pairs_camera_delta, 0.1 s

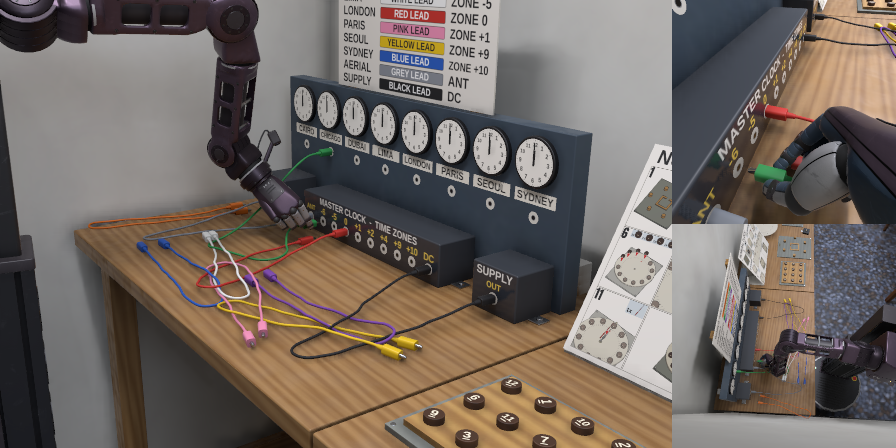R -57 -2 1512, 45 61 65, 52 42 -75, 3, tips 13 28 104, 13 50 105, 6 38 54, -9 36 48, -19 35 44. Base. Camera 492, 0 -95 -31

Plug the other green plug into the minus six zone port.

position x=+6 y=-2 z=+4 rotation rx=+0.0 ry=+0.8 rz=-0.1 grip=-3 thumb thumb_x=+1 thumb_y=+5 thumb_z=-1 index index_x=+1 index_y=-6 index_z=-2 middle middle_x=+0 middle_y=-1 middle_z=+1 ring ring_x=+0 ring_y=+0 ring_z=+0 little little_x=+1 little_y=+0 little_z=+1
